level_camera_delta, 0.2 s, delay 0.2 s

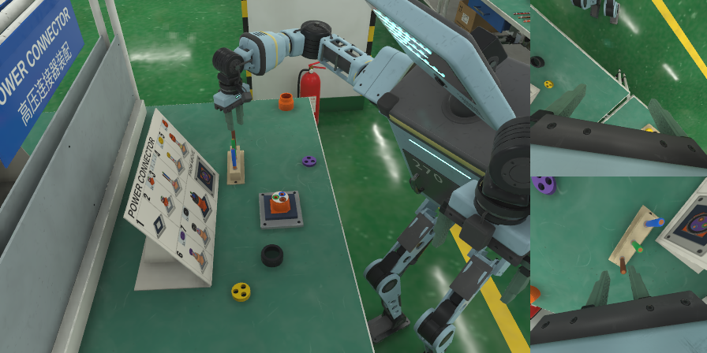R -120 760 1119, 2 100 -1, -65 0 -76, 33. L 289 524 384, 0 100 0, 54 0 -84, 110. Base. Camera 898, -2 66 75, 100 3 0

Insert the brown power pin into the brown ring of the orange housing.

R491533498500500501500 B500500500
